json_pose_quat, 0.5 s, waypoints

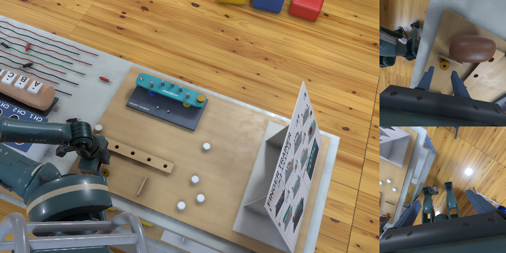R 335 -109 328, 0 0 -100, 0 -100 0, 110. L 125 423 59, 16 -8 -98, 50 87 1, 42. Base. Camera 150 -115 1217, 21 45 -87, 95 -31 7
{"right": {"position": [0.335, -0.109, 0.328], "rotation": [0.001, -1.000, 0.001, 0.001], "gripper": 0.110}, "left": {"position": [0.125, 0.423, 0.059], "rotation": [0.086, 0.256, 0.963, -0.020], "gripper": 0.042}, "base": [0.000, 0.000, 0.000]}

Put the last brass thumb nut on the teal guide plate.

{"left": {"position": [0.127, 0.426, 0.032]}}
